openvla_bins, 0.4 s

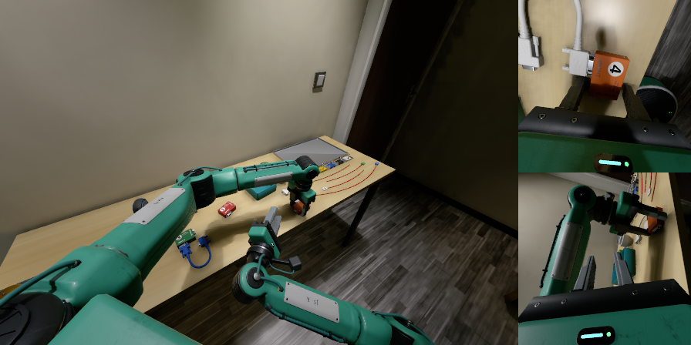R 51 133 564, 34 -56 75, 38 82 44, 30. L 164 151 766, -1 80 60, 55 50 -67, 61. Camera 598, 0 -80 -60

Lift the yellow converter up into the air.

126 127 129 127 129 127 69 128 122 124 128 128 128 142
